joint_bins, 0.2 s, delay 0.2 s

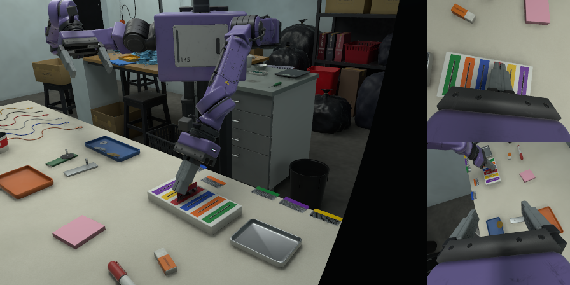R joints 146 97 54 128 84 73 -31, 470 -283 278, 55 49 -67, 69 -73 3, 94. L joints 103 -19 -1 42 46 -34 141, 735 -12 55, 47 -39 -79, -65 -76 0, 0. Torso joints 710. Camera 1421 99 461, -92 -4 -39, -4 100 -2

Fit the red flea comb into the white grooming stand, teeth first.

128 127 128 127 128 127 128 255 126 128 128 126 128 127 129 1 128
